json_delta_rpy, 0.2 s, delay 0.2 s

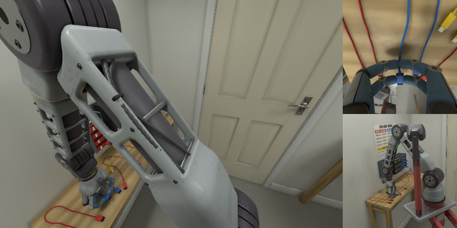R 662 180 853, -6 -4 -100, 56 -83 0, 0, tips 18 -8 130, 18 6 130, -18 14 129, -18 -14 130. Base. Camera 277 132 1414, 65 -56 -51, -65 -76 0

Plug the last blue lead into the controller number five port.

{"arm": {"position": {"x": -4.2, "y": -8.6, "z": 42.3}, "rotation": {"roll": -0.3, "pitch": 0.2, "yaw": 4.2}}}
